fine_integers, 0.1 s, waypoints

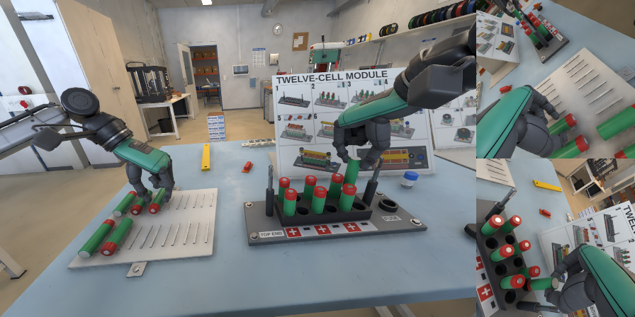R 587 -161 113, 18 -20 -96, 75 67 0, 7, tips 16 32 124, 16 62 125, 7 45 63, -10 43 56, -22 41 51. L 549 255 30, -1 9 -100, -18 98 9, 12, tips 15 -28 124, 15 -66 125, 6 -43 74, -10 -40 66, -21 -39 59. Base. Head 9 4. Camera 268 13 269, 89 15 -43, 14 -99 -6
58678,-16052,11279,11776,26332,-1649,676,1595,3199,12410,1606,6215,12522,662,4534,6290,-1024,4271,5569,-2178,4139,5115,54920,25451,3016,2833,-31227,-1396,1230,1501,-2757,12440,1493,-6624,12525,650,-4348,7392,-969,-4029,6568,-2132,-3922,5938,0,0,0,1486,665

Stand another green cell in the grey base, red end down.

58667,-16048,9164,11903,26479,-1757,0,1750,4793,11912,1822,4748,12047,659,4450,6292,-1057,4216,5575,-2113,4066,5140,54879,25436,2180,2829,-31237,-1383,1229,1514,-2731,12443,1556,-6605,12539,644,-4348,7401,-973,-4031,6574,-2108,-3924,5947,17,23,2,1476,686
